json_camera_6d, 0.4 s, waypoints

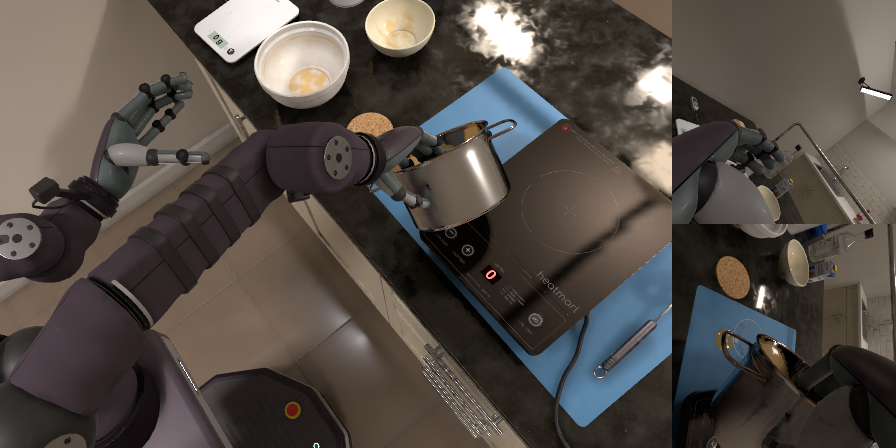R 130 -42 743, 65 52 55, 21 -82 53, 0, tips 16 30 139, 20 46 140, 3 45 138, -12 47 137, -28 64 121. L -196 -141 678, 93 -35 5, 34 85 -41, 114, tips 15 24 137, 21 -109 141, 4 -109 141, -13 -110 136, -28 -111 118. Camera 895, -14 -40 -91
{"right": {"position": [0.130, -0.042, 0.743], "rotation": [-0.733, 0.232, 0.639, 0.206, -0.820, 0.534], "gripper": 0.000, "thumb": [0.016, 0.030, 0.139], "index": [0.020, 0.046, 0.140], "middle": [0.003, 0.045, 0.138], "ring": [-0.012, 0.047, 0.137], "little": [-0.028, 0.064, 0.121]}, "left": {"position": [-0.196, -0.141, 0.678], "rotation": [-0.096, -0.397, -0.913, 0.342, 0.848, -0.405], "gripper": 0.114, "thumb": [0.015, 0.024, 0.137], "index": [0.021, -0.109, 0.141], "middle": [0.004, -0.109, 0.141], "ring": [-0.013, -0.110, 0.136], "little": [-0.028, -0.111, 0.118]}}

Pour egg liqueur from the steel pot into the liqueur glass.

{"right": {"position": [0.126, -0.046, 0.741], "rotation": [-0.706, 0.262, 0.658, 0.217, -0.804, 0.553], "gripper": 0.000, "thumb": [0.015, 0.061, 0.127], "index": [0.020, 0.038, 0.136], "middle": [0.004, 0.037, 0.132], "ring": [-0.010, 0.035, 0.129], "little": [-0.027, 0.061, 0.120]}, "left": {"position": [-0.196, -0.141, 0.677], "rotation": [-0.097, -0.396, -0.913, 0.342, 0.848, -0.404], "gripper": 0.114, "thumb": [0.015, 0.024, 0.137], "index": [0.021, -0.109, 0.141], "middle": [0.004, -0.109, 0.141], "ring": [-0.013, -0.110, 0.136], "little": [-0.028, -0.111, 0.118]}}
